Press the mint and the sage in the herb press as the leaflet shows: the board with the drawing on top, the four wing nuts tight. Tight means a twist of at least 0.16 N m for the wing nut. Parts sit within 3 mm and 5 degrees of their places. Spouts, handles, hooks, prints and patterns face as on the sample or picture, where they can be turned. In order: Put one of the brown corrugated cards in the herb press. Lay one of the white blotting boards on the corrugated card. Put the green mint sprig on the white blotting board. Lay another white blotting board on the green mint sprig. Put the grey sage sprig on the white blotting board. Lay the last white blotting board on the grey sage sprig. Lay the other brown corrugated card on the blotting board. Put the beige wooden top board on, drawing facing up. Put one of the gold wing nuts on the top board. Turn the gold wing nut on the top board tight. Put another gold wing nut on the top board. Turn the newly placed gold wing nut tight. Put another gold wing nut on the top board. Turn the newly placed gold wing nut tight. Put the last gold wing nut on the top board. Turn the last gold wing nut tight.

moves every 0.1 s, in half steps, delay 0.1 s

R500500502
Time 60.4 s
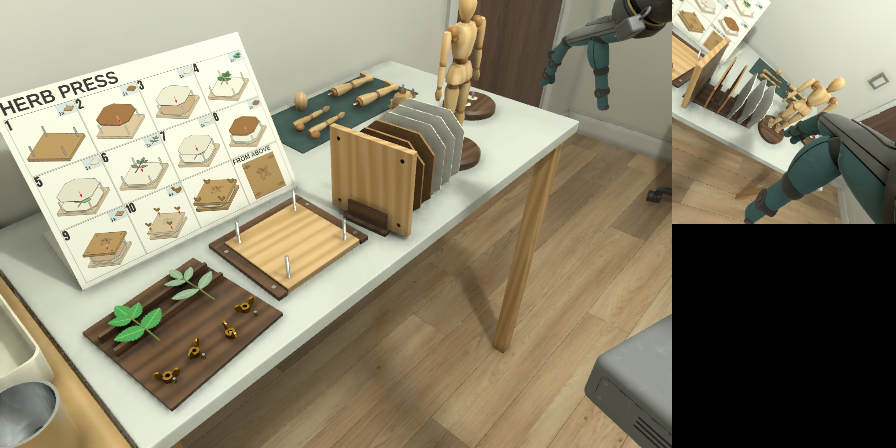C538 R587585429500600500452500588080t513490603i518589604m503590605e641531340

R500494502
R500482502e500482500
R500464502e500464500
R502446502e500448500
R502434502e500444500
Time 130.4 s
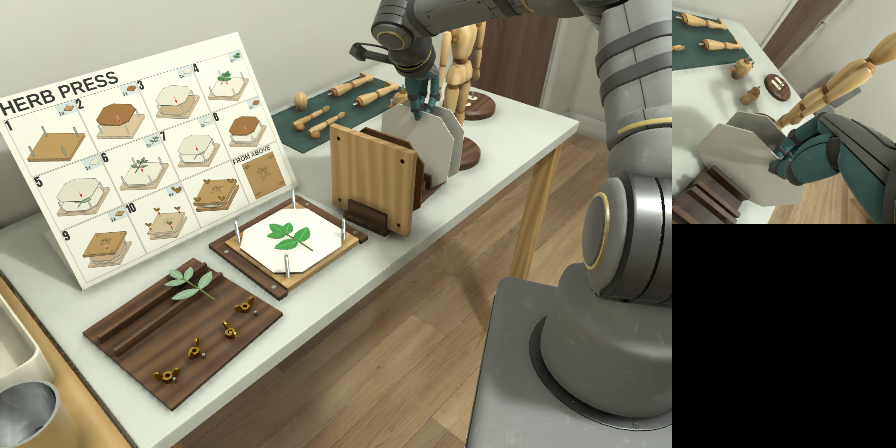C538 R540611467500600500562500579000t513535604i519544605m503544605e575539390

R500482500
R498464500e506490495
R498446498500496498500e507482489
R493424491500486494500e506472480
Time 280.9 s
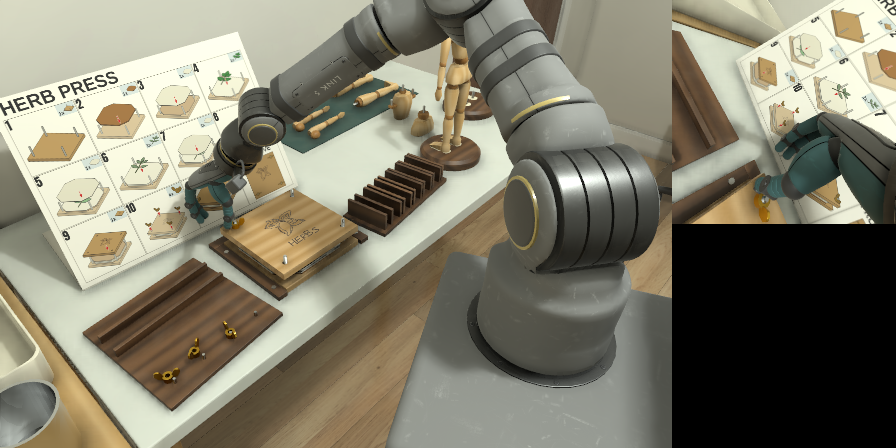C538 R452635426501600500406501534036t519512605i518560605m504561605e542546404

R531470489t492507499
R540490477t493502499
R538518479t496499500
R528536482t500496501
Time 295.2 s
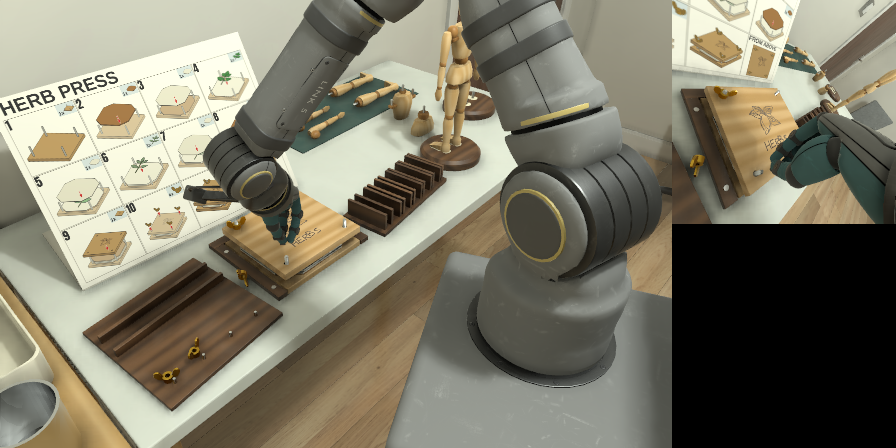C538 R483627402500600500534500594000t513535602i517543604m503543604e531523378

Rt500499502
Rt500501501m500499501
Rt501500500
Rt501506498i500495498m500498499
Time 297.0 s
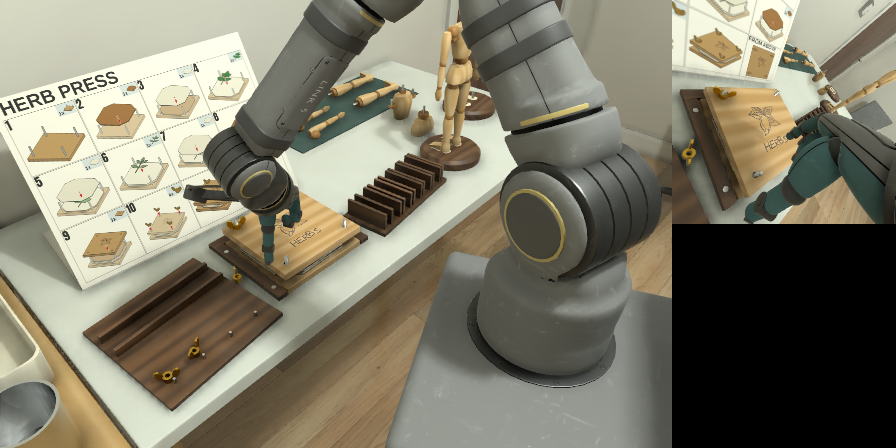C538 R483627402500600500534500594060t513490603i513589604m505536563e531523378

R494502500500506500500t500512502i500488502
R488504499500514500500t500517501i500483501
R484506501500522500500i500486501
R478508498500528500500t500511500i500489500
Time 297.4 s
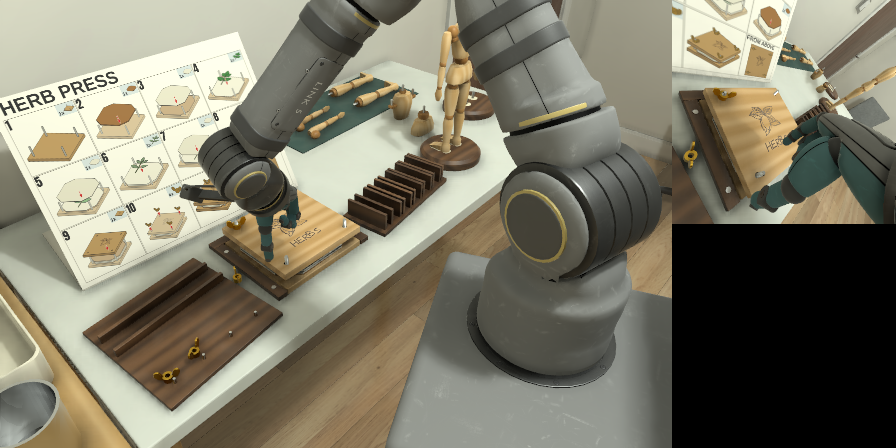C538 R482627402500600500538500592040t513503605i513575605m505536563e530524379

R474510498500532500500t500511500i500488500
R472512498500536500500t500515500i500489500
R472512500500536500500i500488500
R470512498500538500500t500510500
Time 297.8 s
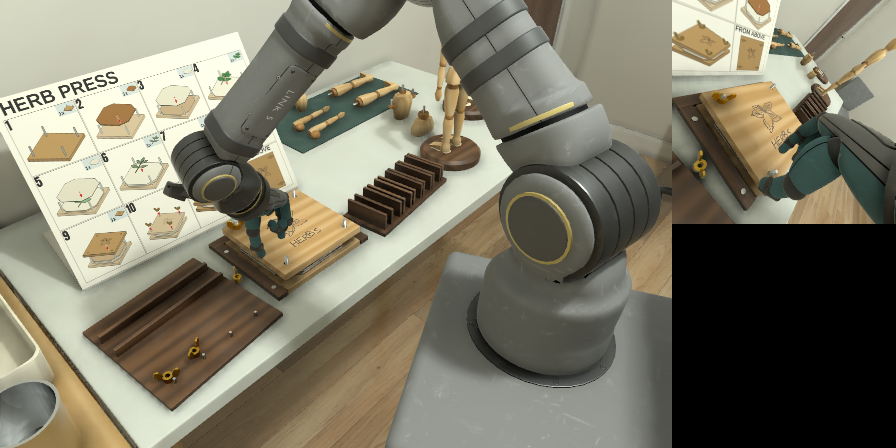C538 R478629402500600500555500584019t513517605i513561606m505536563e525528381

R470512498500536500500t500508500i500494500
R470512498500536500500t500503500i500495500
R470512498500536500500t500503500
R470510499500538500500t500503499i501494499m500500499
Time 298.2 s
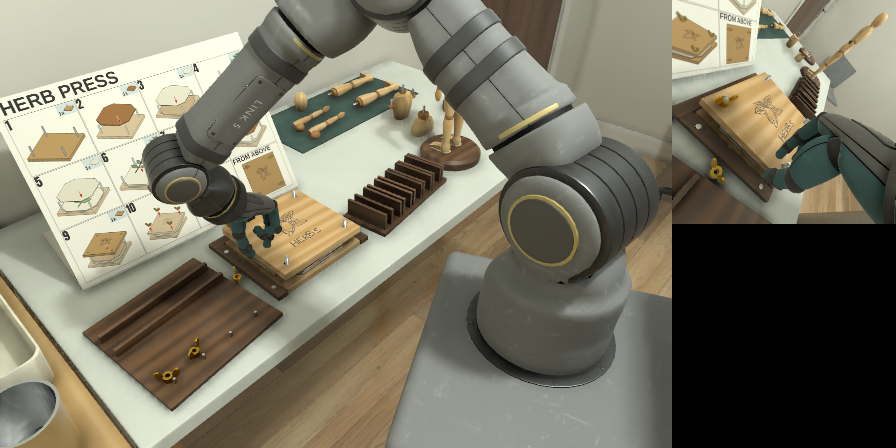C538 R473631402500600500571500571007t513525605i513553606m505536563e519535383

R470510498498538500500t500502500i500499500
R472510498498536500500i500501500
R474512498500534500500
R476510498500530500500
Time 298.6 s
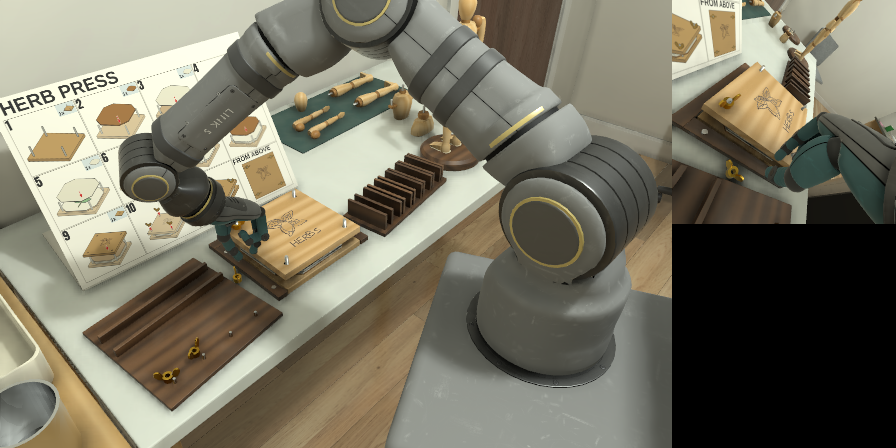C538 R469632401500600500584500554004t513527605i513551606m505537562e514541384

R480508498500526500500
R484506499500520500500
R490504501500514500500
hold
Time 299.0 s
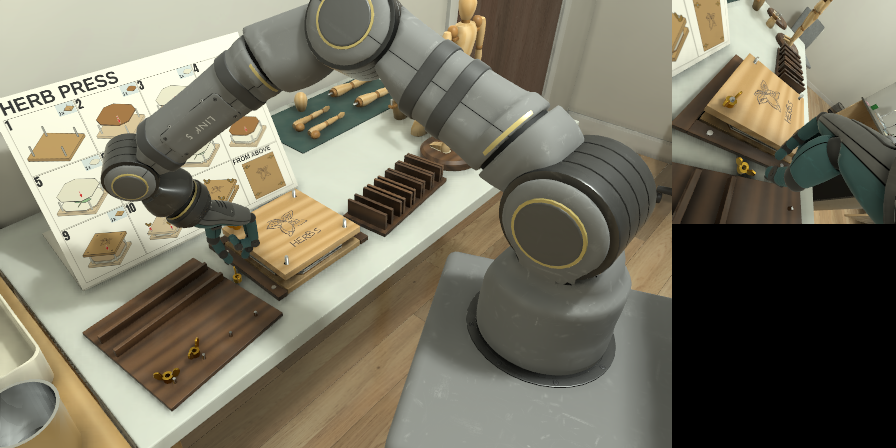C538 R465634401500600500591500542005t513527605i513552606m505537562e510547384

hold
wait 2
R500504500
R500510500
R498520500
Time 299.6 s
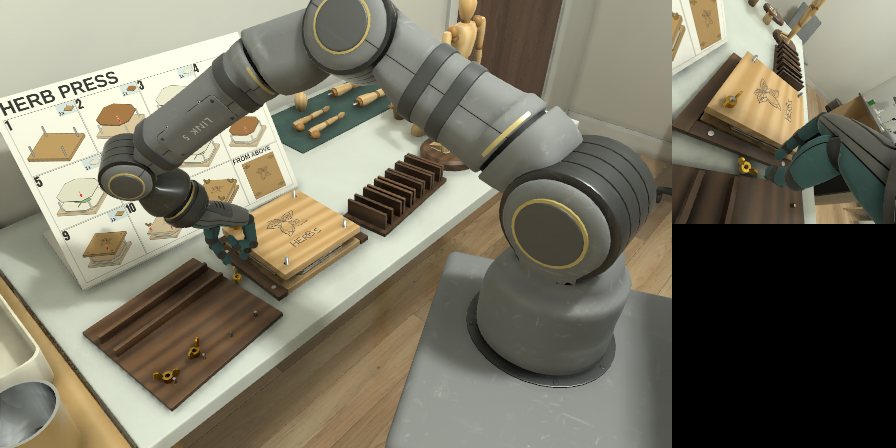C538 R465634401500600500592500540005t513527605i513552606m505537562e509548384

R498530500
R498538500
R500540500
R500536500
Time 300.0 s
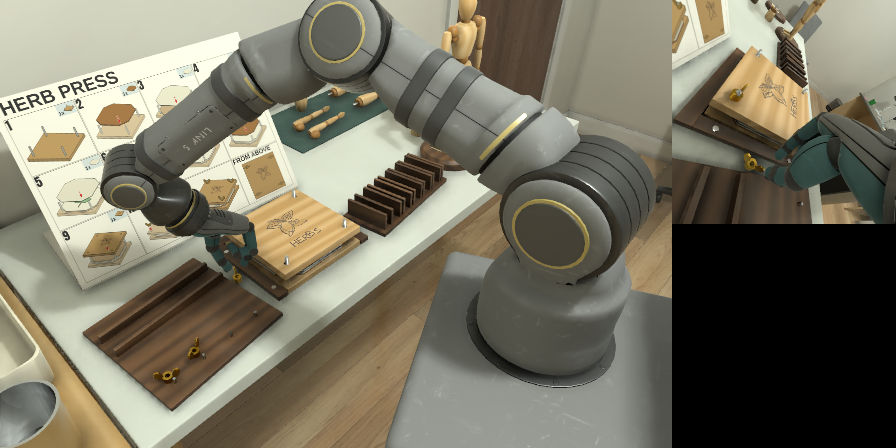C538 R464639401500600500592500540005t513527605i513552606m505537562e508551384

R500528500
R500520500
R500512500
R500508500
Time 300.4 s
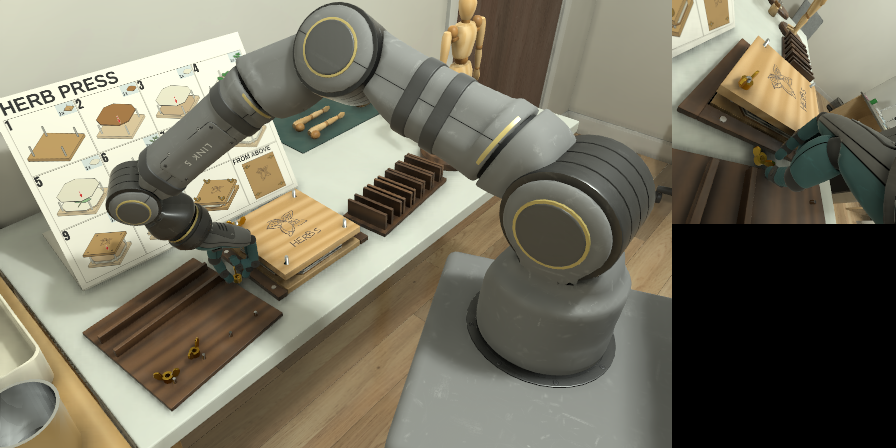C538 R464644401500600500592500540005t513527605i513552606m505537562e507554384

hold
hold
hold
R500500502t500505500i501494500
hold
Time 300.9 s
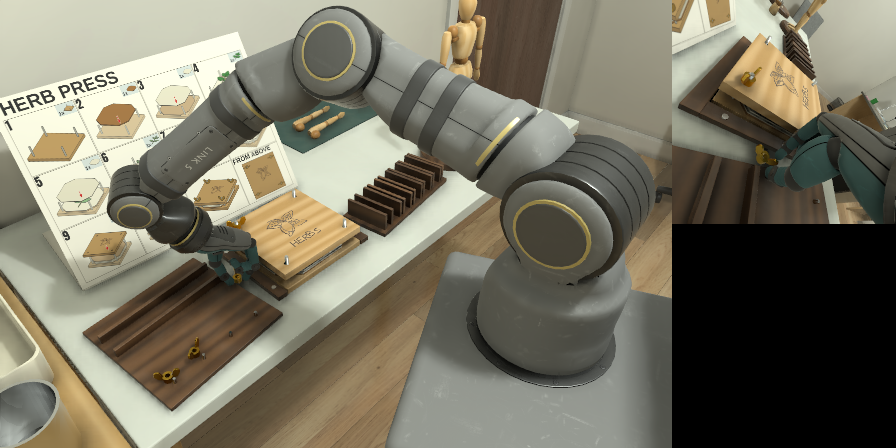C538 R464645401500600500592500540004t513527605i513552606m505537562e506555384

R500500504t500506500i501494500
Rt500506499i500494499
R502500502t500507499
Rt500503499i500497499
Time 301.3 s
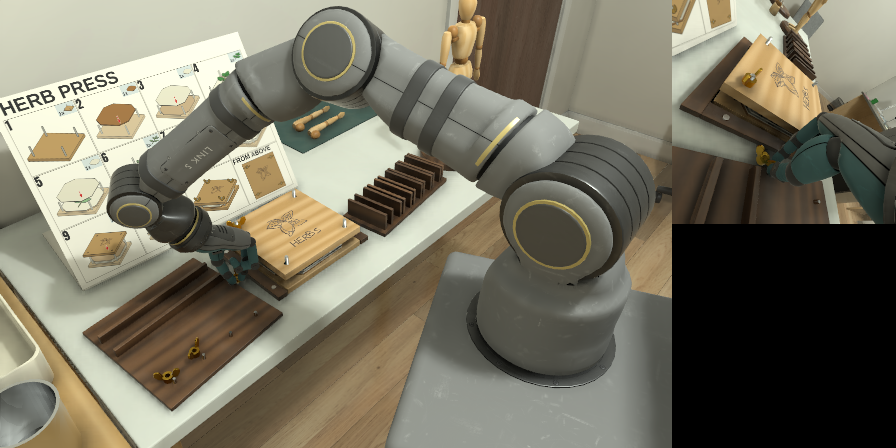C538 R464645401500600500592500540000t513531605i514545606m505536562e506555384

Rt501507498i501494498m500500499
Rt501510496i502490496m500500497
hold
Rt501510497m500500497
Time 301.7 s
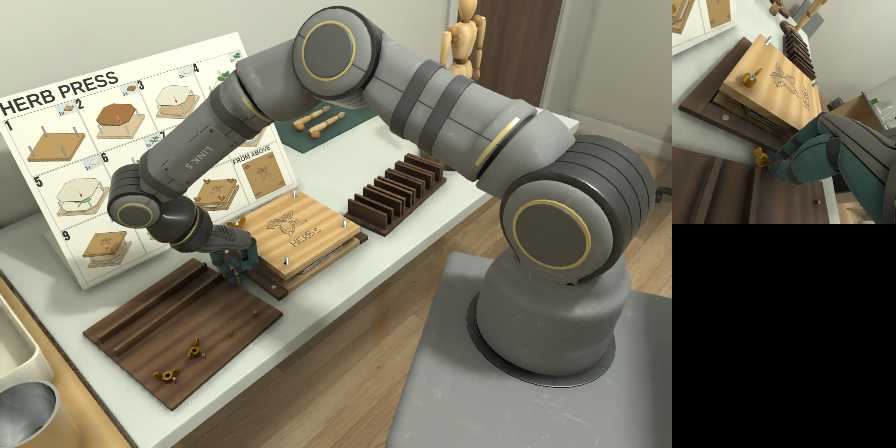C538 R464645401500600500592500540000t513533604i514544605m505537560e506555384

R500496500m500500497
R500492500
R500482500m500500497
R500470502
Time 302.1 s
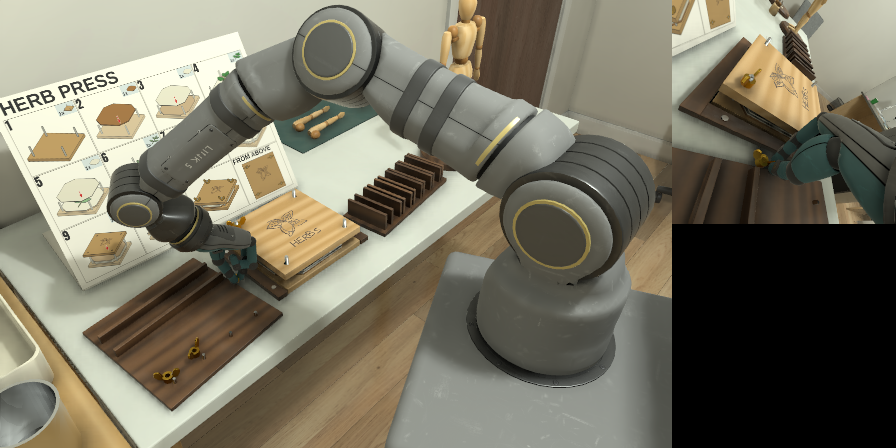C538 R464644401500600500592500540000t512533605i515543605m505537557e506554384

R502456502500498500500
R504444500m500500498
R510440499500490500500
R518442500500480500500
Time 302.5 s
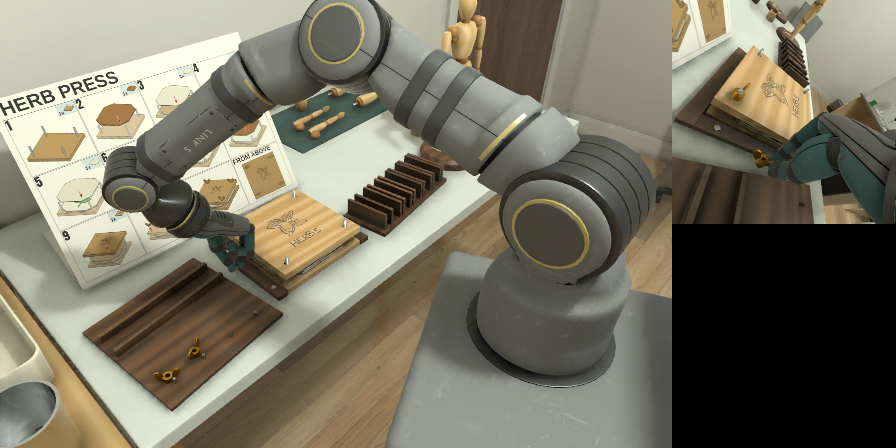C538 R465637401500600500591500541000t512533605i515543605m505537554e508551384

R530452501500466500500t502509497m500501499
R544464502500452500500
R554476501500442500500
R562482501502434500500
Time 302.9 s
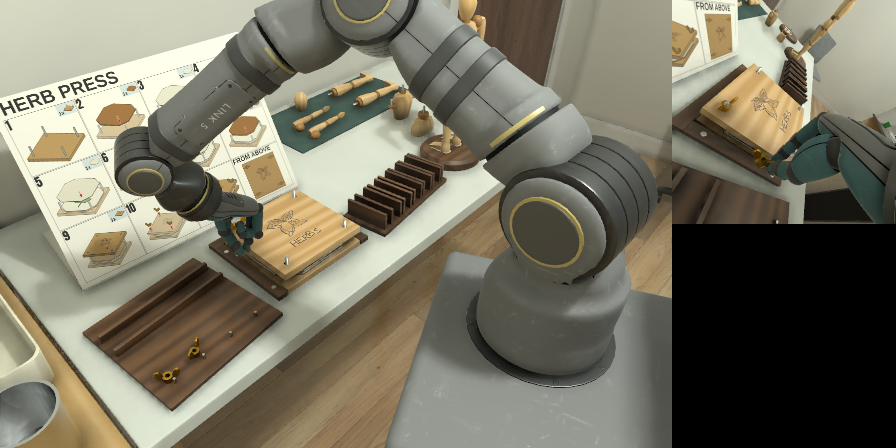C538 R470630401500600500582500558000t512533605i515543605m505538553e514541383

R564486501500432500500
R564488501500432498500
R560490501500436498500
R552492500500444498500
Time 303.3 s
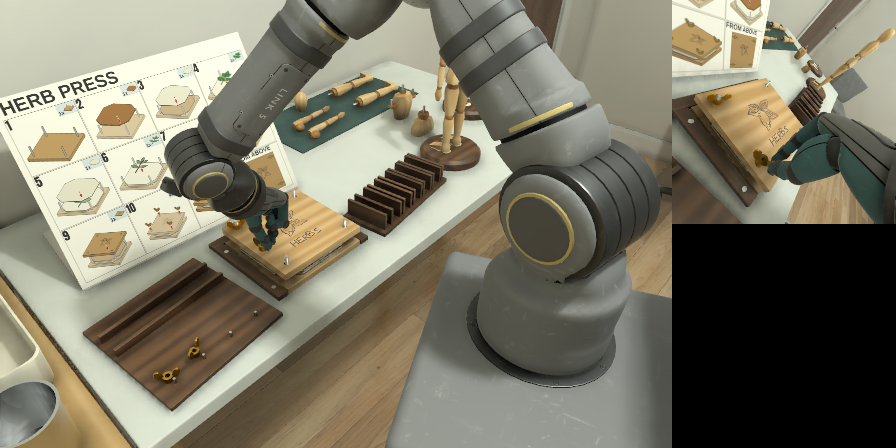C538 R480627401499600500554500584000t512533605i515543605m505538553e524529381

R540492499500456500500
R528494500500470500500
R518496500500482500500
hold
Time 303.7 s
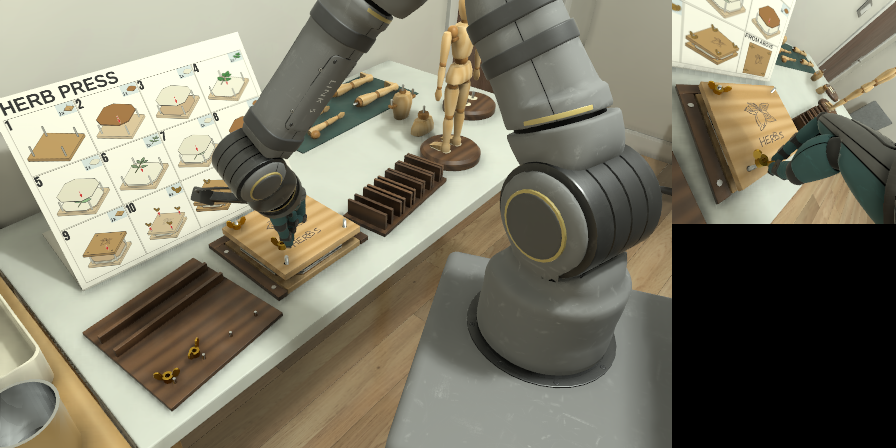C538 R486626401499600500532500595000t512533605i515543605m505538553e532521376

hold
hold
hold
R500502502t503510497
R498506502504500500500
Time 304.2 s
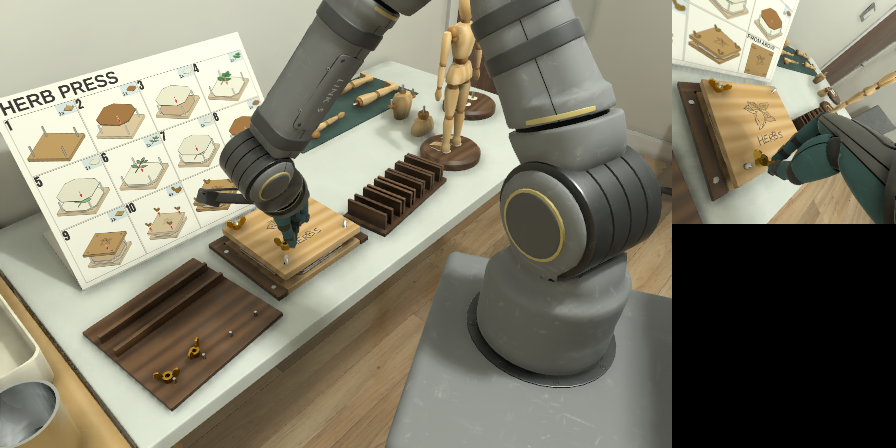C538 R487626401500600500530500595000t512533605i515543605m505538553e533520375

R498510502506500502500
R498512502508500503500
R500512502508500503500
R500514502
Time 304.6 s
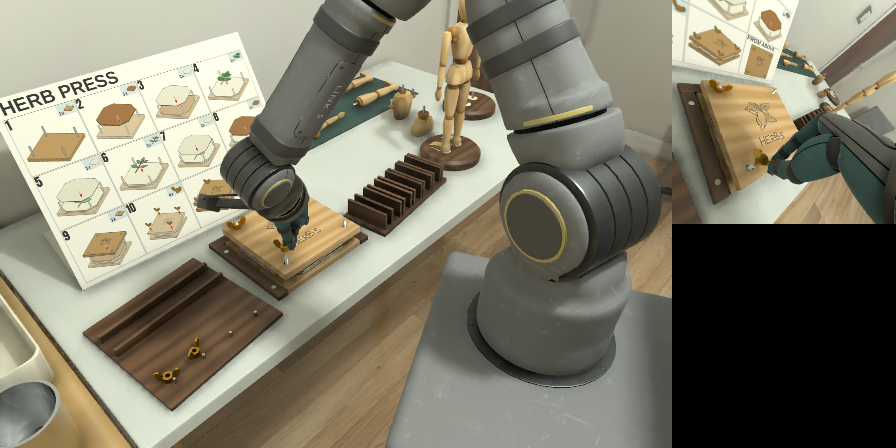C538 R487628401499600504530497595000t513533605i515544605m505538553e532521376

R500514500
R500514500e495512514
R500514500
R500514502
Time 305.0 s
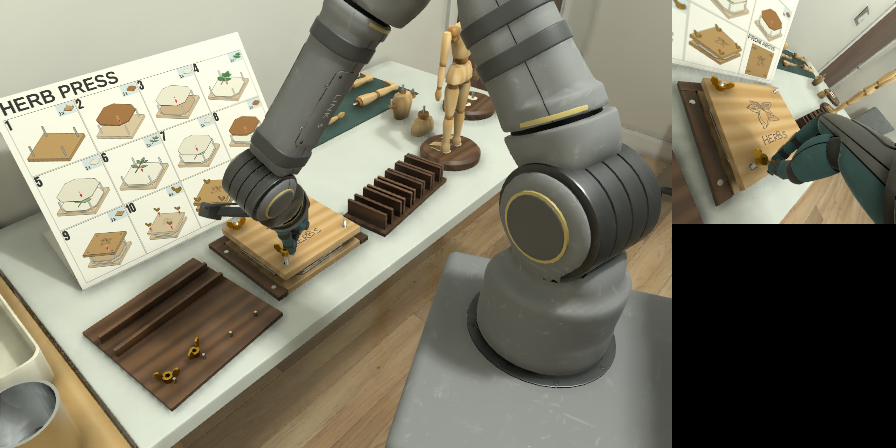C538 R487630401498600505530495595000t513533605i515544605m505538553e530523377

R500512502
R500512502
R500498500
hold
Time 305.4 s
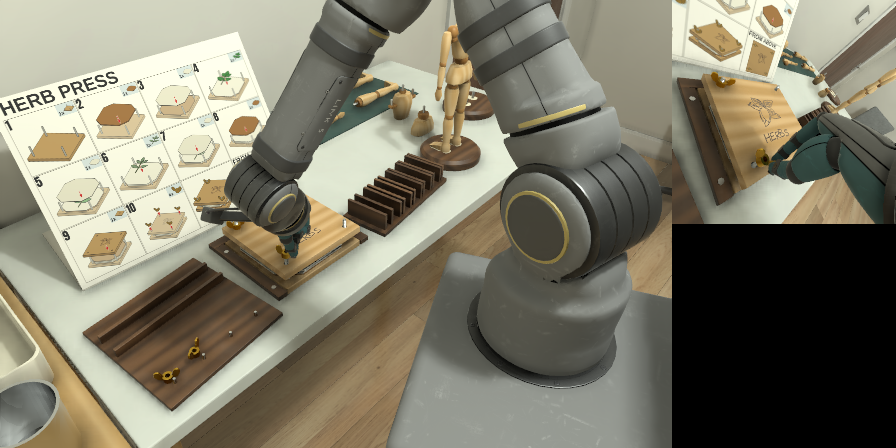C538 R487632401498600506530495595000t512534605i515544605m505538553e530524378

hold
hold
hold
hold
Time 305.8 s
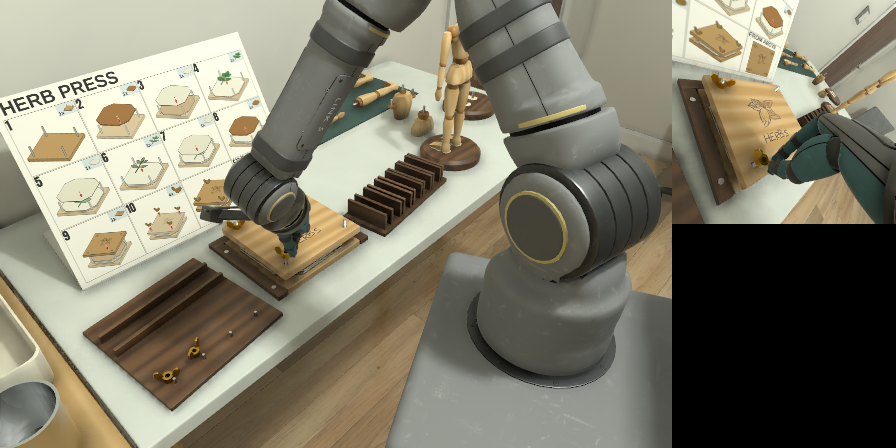C538 R487631401498600505530495595000t513534605i515544605m505538553e530524378

R500498502500500498500
R498496500500500494500
R498496500501500490500
R496496500503500490500
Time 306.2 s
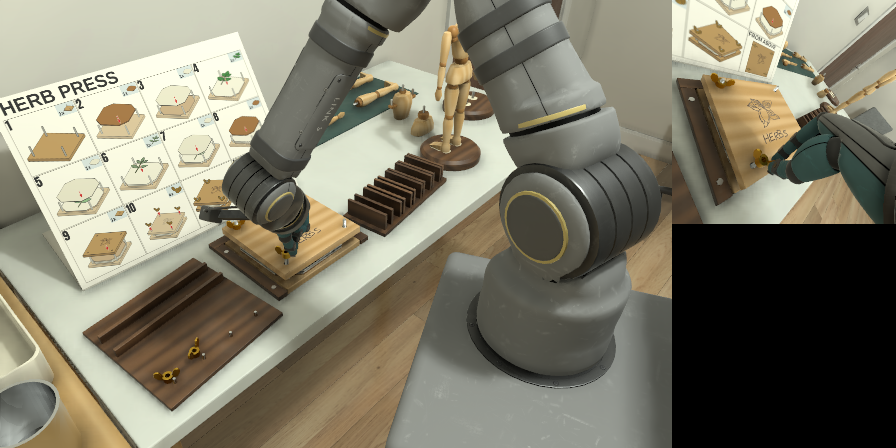C538 R487631401500600506530495595000t513534605i515544605m505538553e530524378

R498498502503500492500
R498502500
hold
R500504500
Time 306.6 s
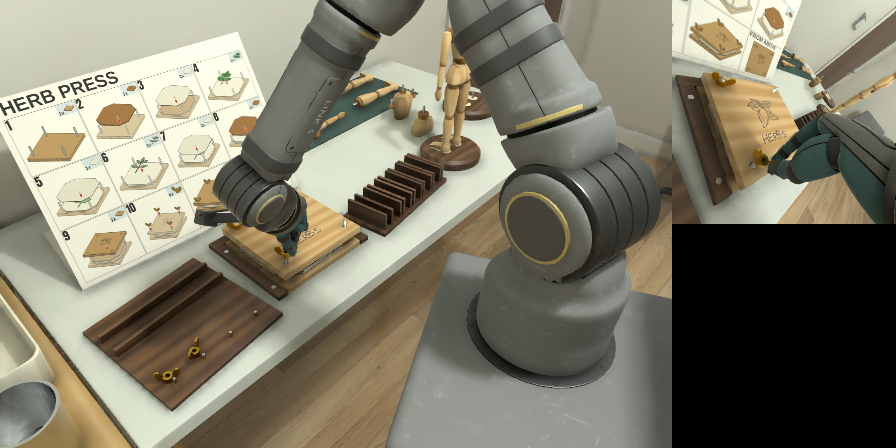C538 R487631401504600507530492595000t513534605i515544605m505538553e528525378

R500504502
R500506502
R500506502
R500506500
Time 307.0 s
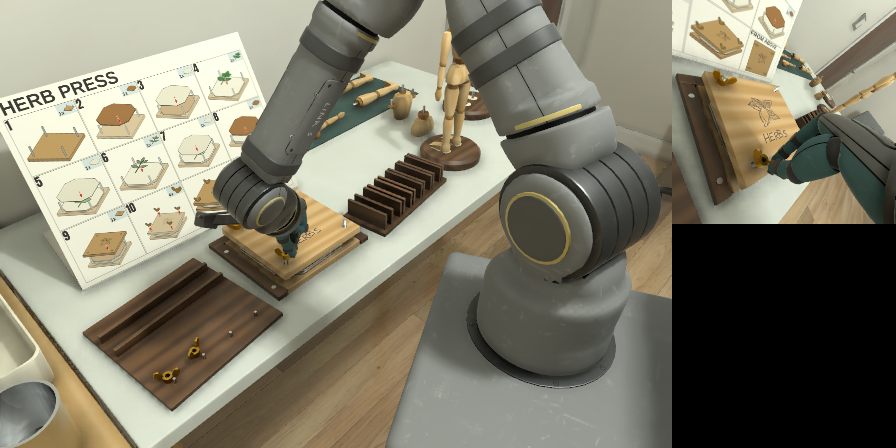C538 R487632401504600507530492595000t513534605i515544605m505538553e528525379

R500506500
hold
R500504502
hold
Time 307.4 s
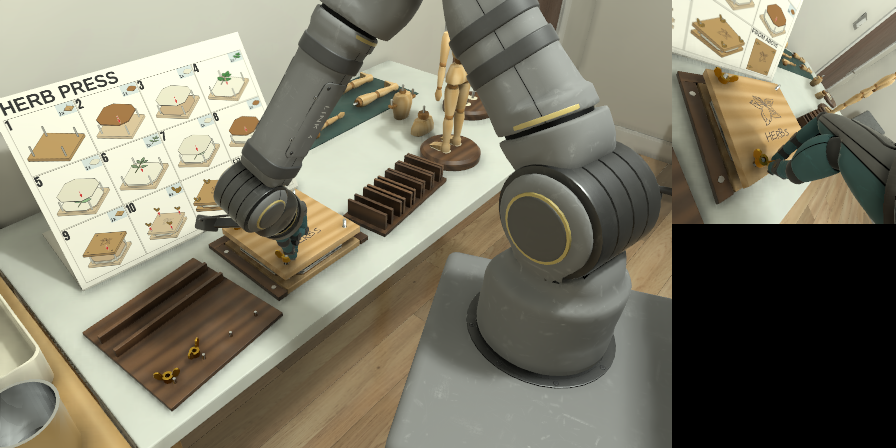C538 R487632401504600507530492595000t513534605i515544605m505538553e527526379

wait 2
Rt503510496i501492497
Rt502505498i500498499m500499502
Rt501490502i499515503m500497515
Rt500477502i499527502m498515542
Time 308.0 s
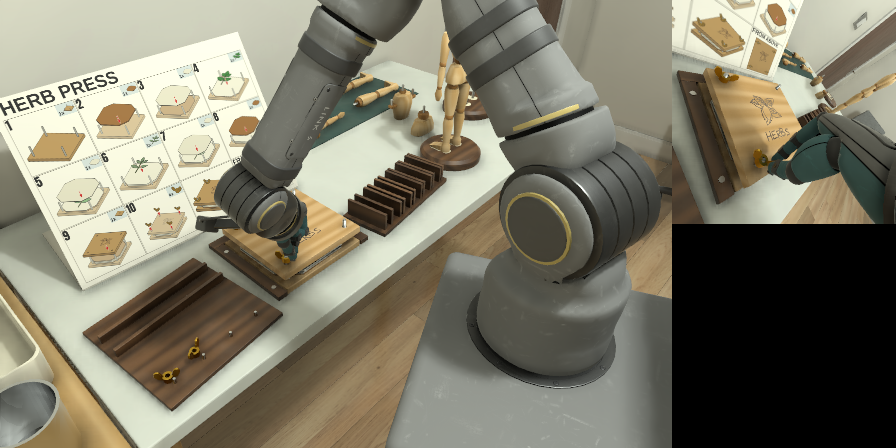C538 R487633401504600507530492595000t513533605i514544605m505537553e527526379

Rt499464500i502539499m498544548
Rt500468498i504529497m498550535
Rt500477497i504519497m500536512
Rt500487497m500516500
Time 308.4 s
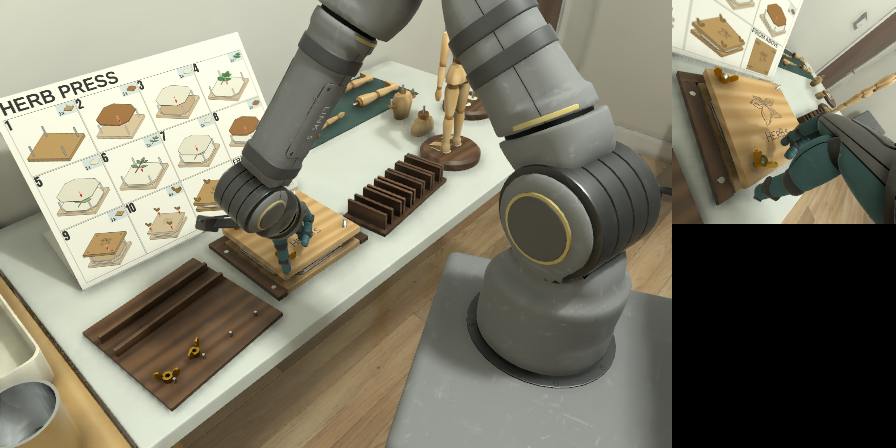C538 R487633401504600507530492595060t513502606i515580606m503570605e527526379

Ri501504499m500509499
hold
Rt500502501i500497501m500497500
R498500500498500500500t500509501i500491501m500489500
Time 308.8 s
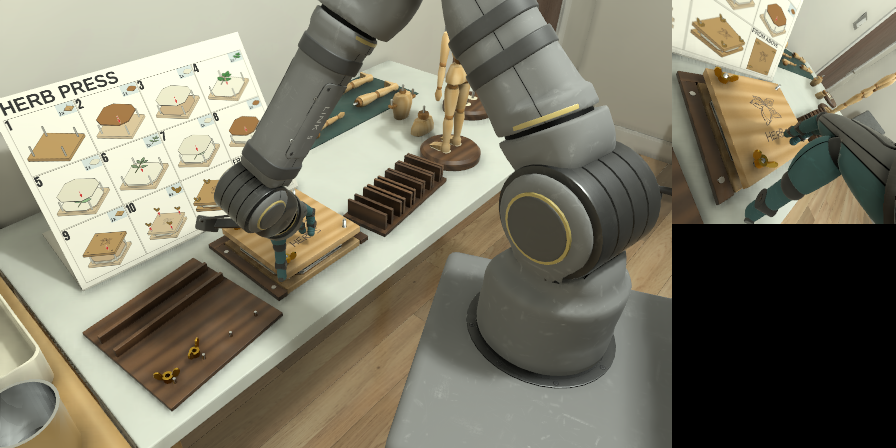C538 R487633401504600507530492595080t513490603i518589604m503588605e527526379

R496500500t500512501i500488501m500488500
R494500501496500502500t500511501i500489500m500488500
R492502501496500502500t500509500i500490499m500488500
R492502503494500503500i500490500m500488500
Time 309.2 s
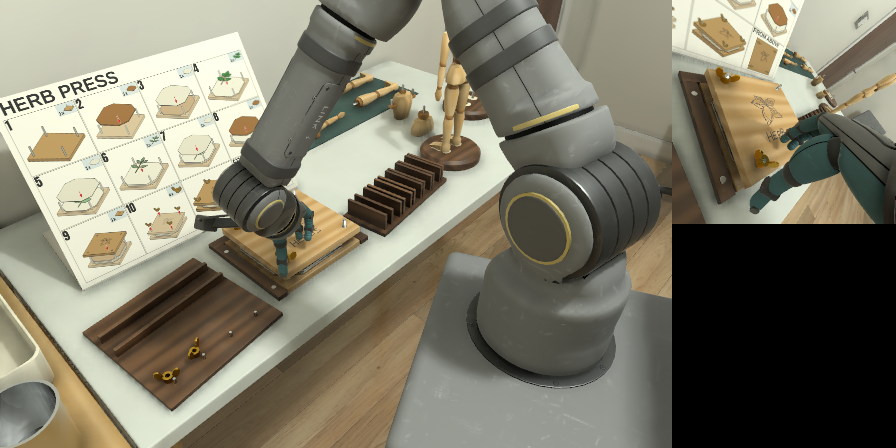C538 R486633401504600506530493595063t513500606i518576606m503576605e527526380

R492502501t500503498i500489500m500489500
R492502501494500503500t500507499i500495500m500495500
R492502501t500511500i500495500m500496500
R492502503496500504500t500501500i500498500m500499500
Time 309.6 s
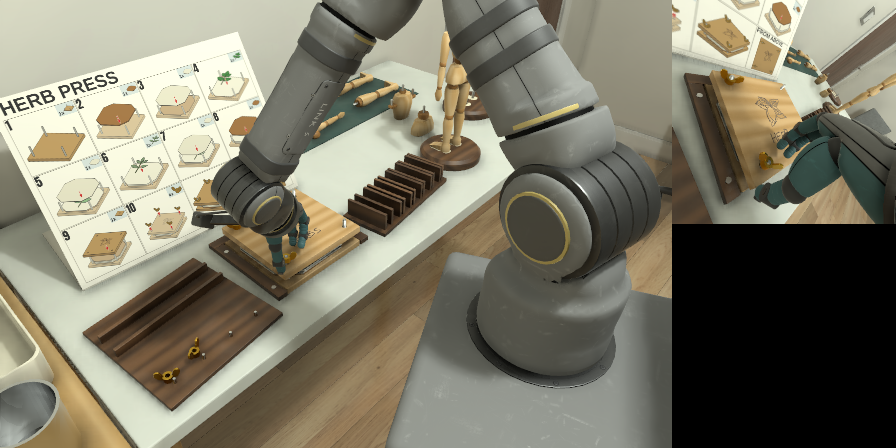C538 R485633401502600503530497595044t513507604i518565605m503563605e527526380

R494502503496500504500t500503500i500495499m500496499
R496502502t500503500i500498500m500499500
Rt500505500
R498500500t500505500
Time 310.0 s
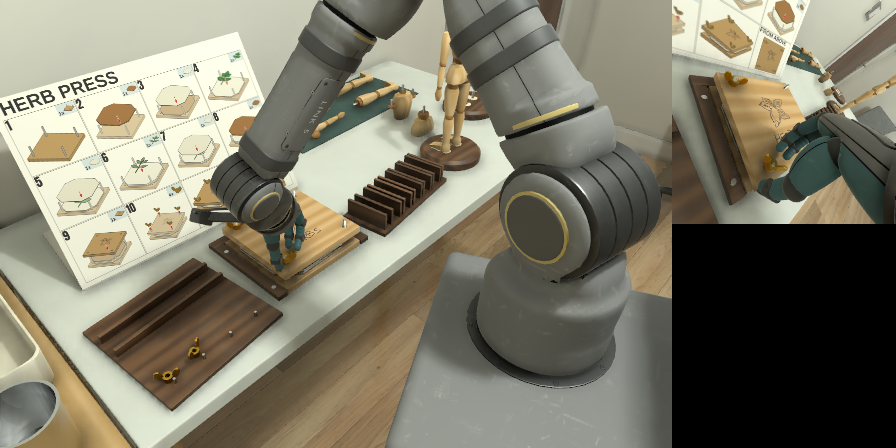C538 R484634402500600500530499595035t513513604i518561605m503560605e528526381

Ri500497500m500499500
Rt500501500i500499500m500501500
Rt500501500
Ri500501500m500501500
hold
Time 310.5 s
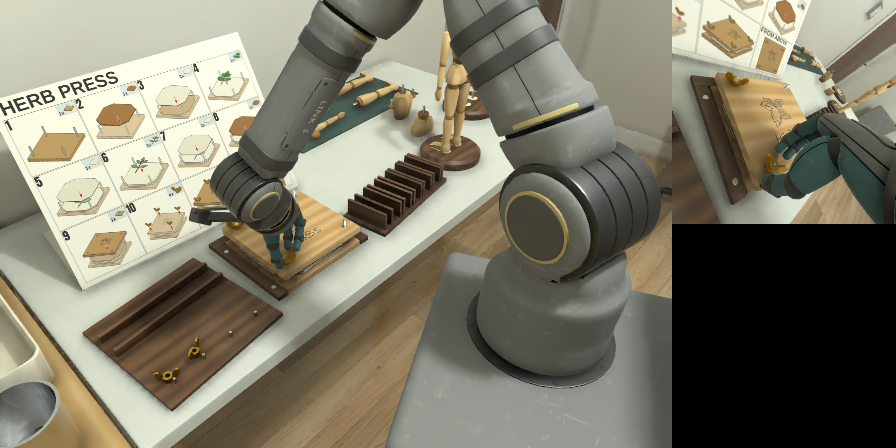C538 R483634401500600500530500595030t513518605i518560605m503561605e528527381

hold
R488502523
R480502545
R491500561
R511494559
R522476526
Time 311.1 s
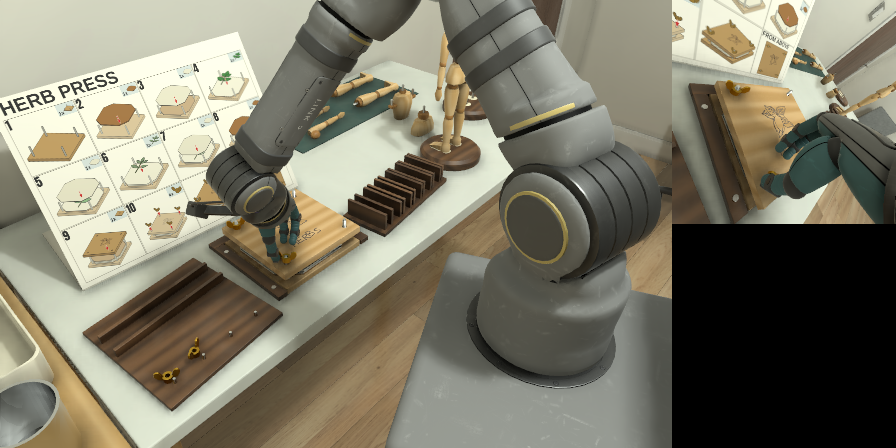C538 R481634407500600500530500595032t512516605i518560605m503561605e528528383

R525462492500500500500t501504500
R532474479t500506499
R542502481t498506499
R534526483t499502500
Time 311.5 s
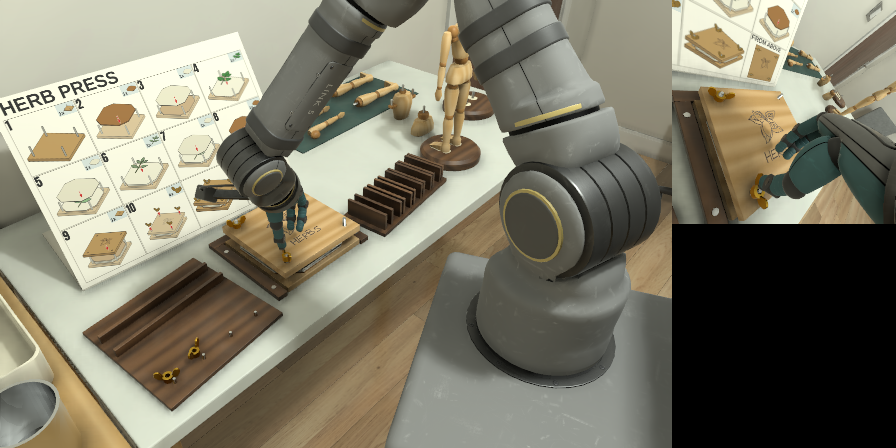C538 R485630408500600500530500595031t514517605i518560605m503561605e532524380

R516536477t499500500
R483522466t500499500
R455504466
R444498497
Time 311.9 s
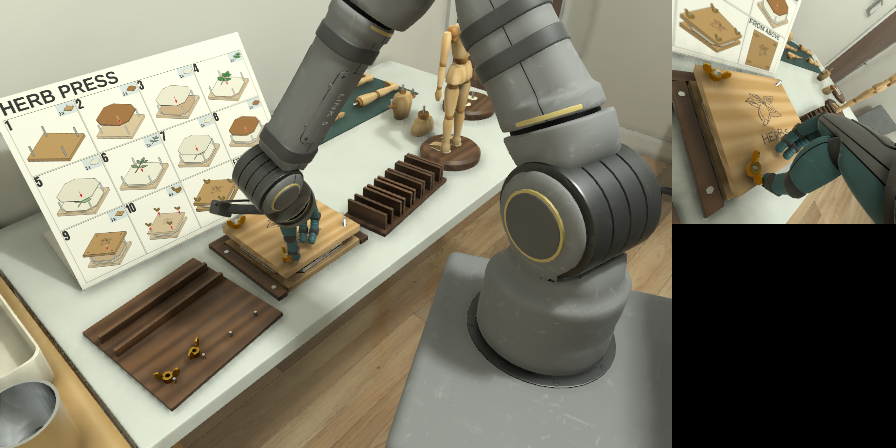C538 R489634405500600500530500595028t512520604i518560605m503561605e530525380

R451500534t501497501
R483498559t502497501e506516525
R511490557t504498501
R524474522t505502500
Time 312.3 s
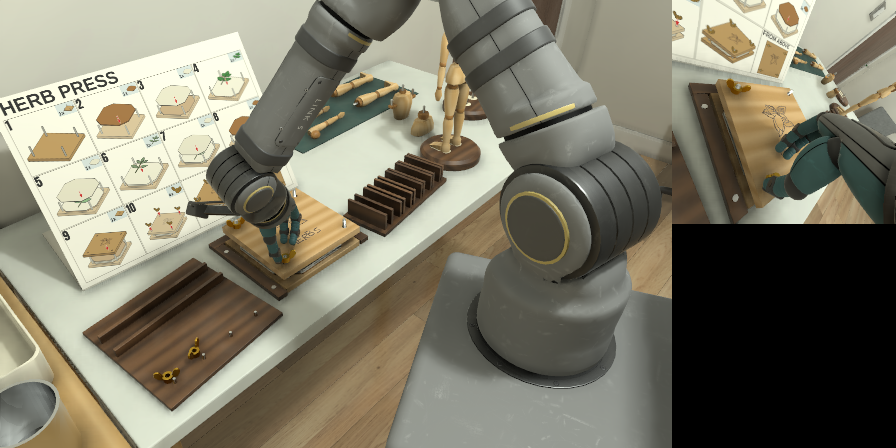C538 R481634407501600500530500595033t509515605i518560605m503561605e527528382

R525462488t505505500
R534480479t502507499
R541508485t500506499
R531530485t498502499
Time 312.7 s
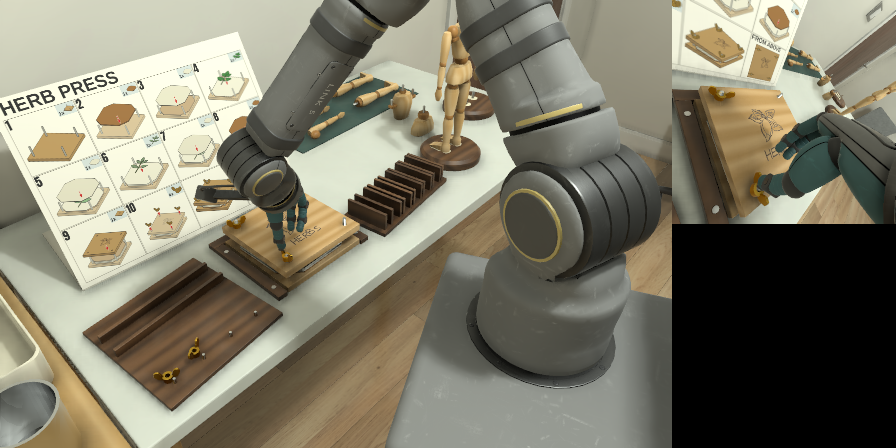C538 R485630408500600500530500595032t515516605i518560605m503561605e532524381

R510532473
R477518464
R450504470
R443500505t500497501
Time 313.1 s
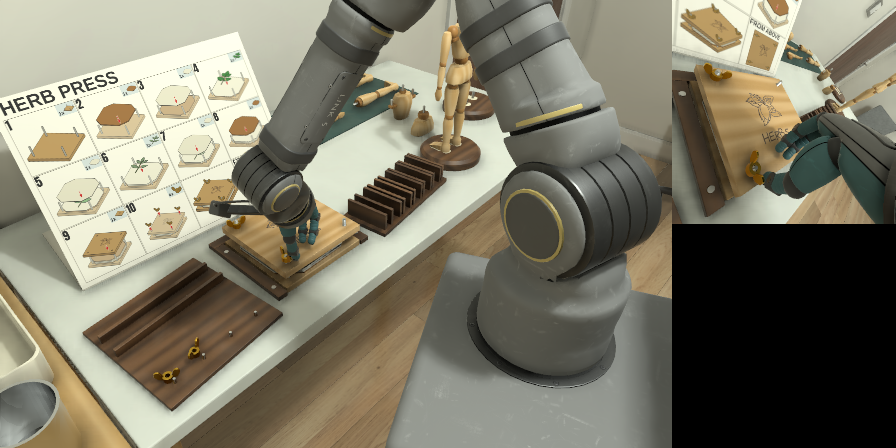C538 R488634404500600500530500595027t513521604i518560605m503561605e531525381

R456502541t501496501
R489496559
R518486552
R527470516t504502500
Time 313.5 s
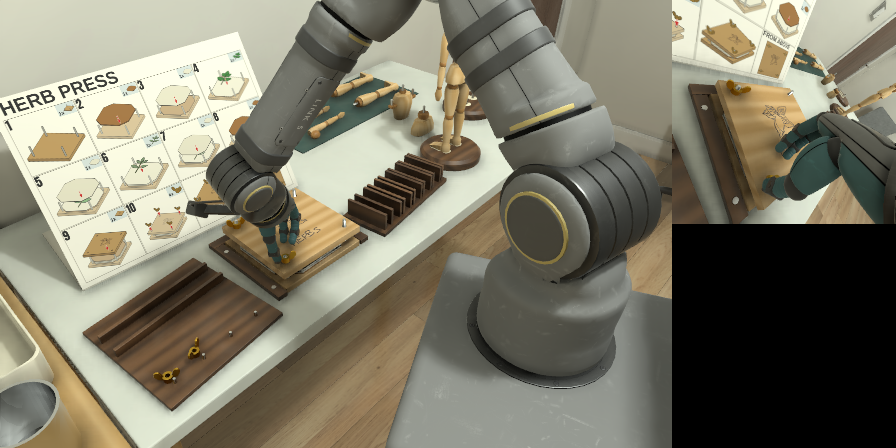C538 R481634407501600500530500595033t510514605i518560605m503561605e528528383

R528464482t504505500
R534484479t501507500
R541516487
R529532484t498502500
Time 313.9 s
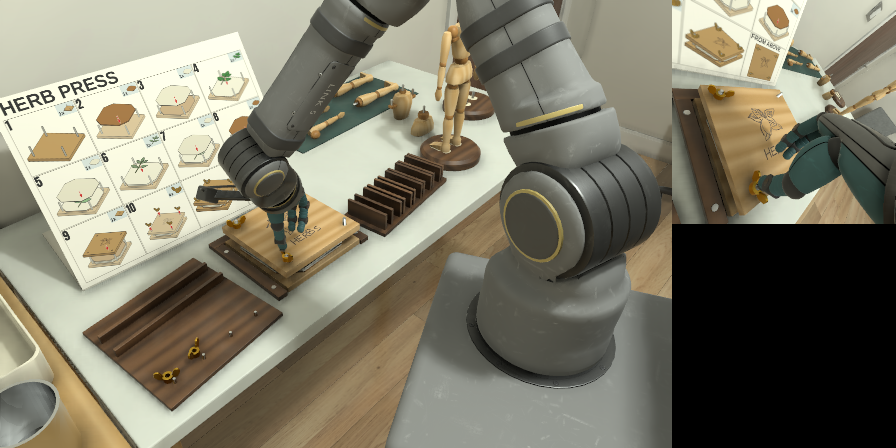C538 R485630408500600500530500595032t515516605i518560605m503561605e532524380

R506530470
R469514463
R444502475t500498500
R445500513e478526520
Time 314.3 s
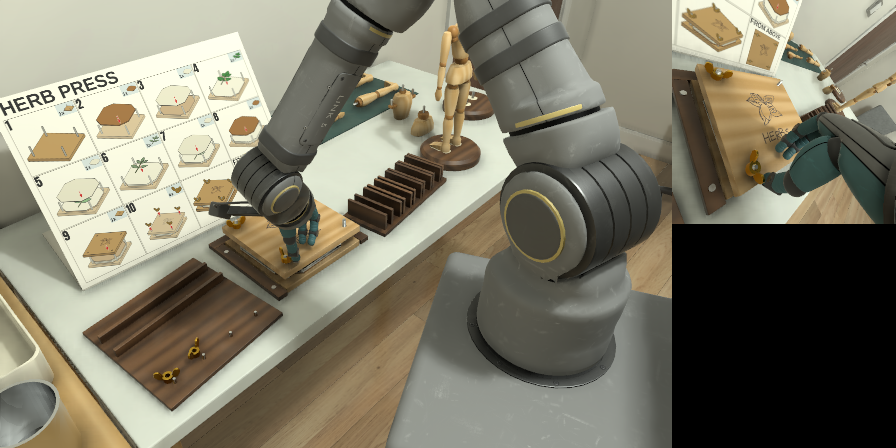C538 R488634404500600500530500595028t512520605i518560605m503561605e530525380

R464502547t502497500
R497494556t503497500
R520480544
R527472512t505503500
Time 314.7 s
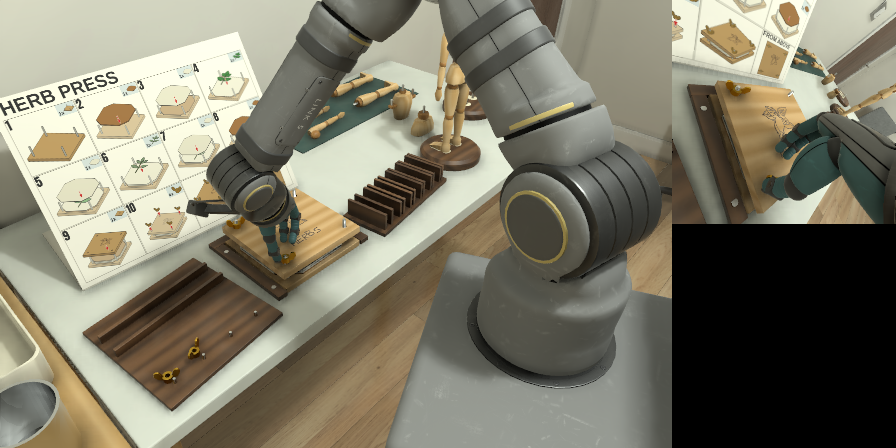C538 R481634408501600499530500595034t510514605i518560605m503561605e528529383

R523472484t503506499
R514482477t500508499
R507490483t499505499
Rt498501500
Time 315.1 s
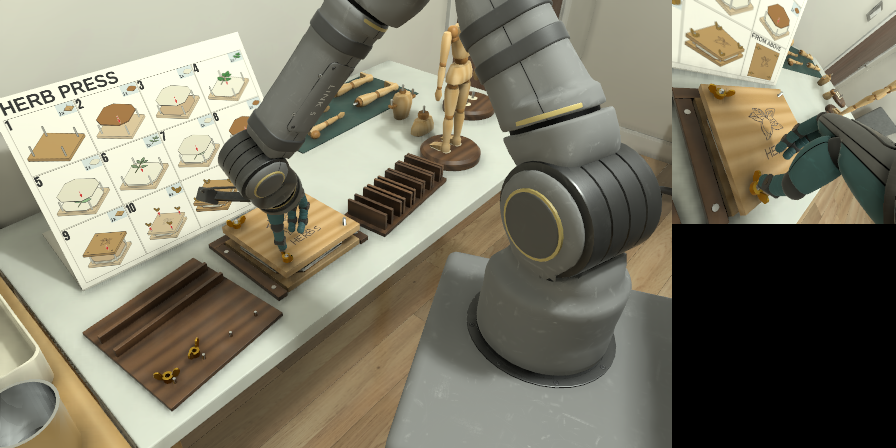C538 R485630408500600500530500595031t515517604i518560605m503561605e531525381

hold
R500500500
hold
R509506507
R529518516
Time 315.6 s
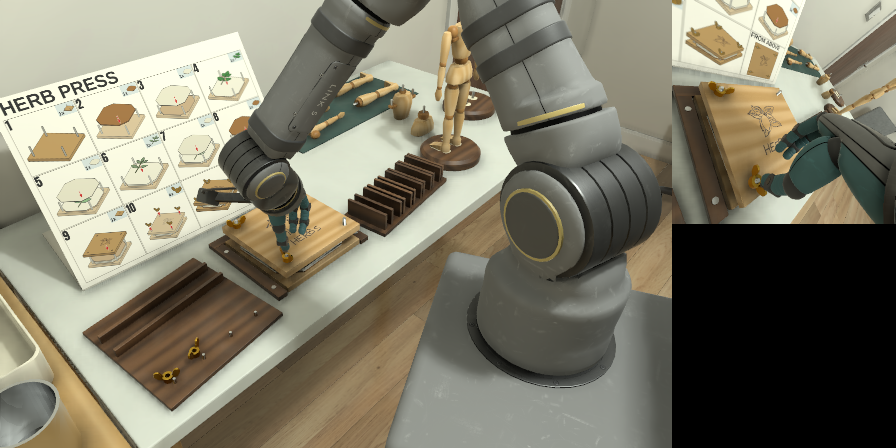C538 R485630407500600500530500595030t513518604i518560605m503561605e532524380

R533526509
R518530481
R487522463
R455506464
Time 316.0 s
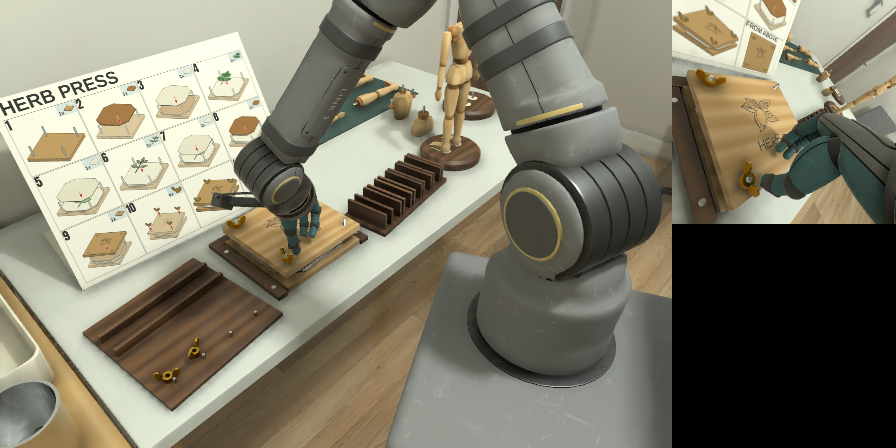C538 R489633407500600500530500595030t513518604i518560605m503561605e532525381

R444498493
R451500532
R477500554t502497501
R505490557500500502500t505499501
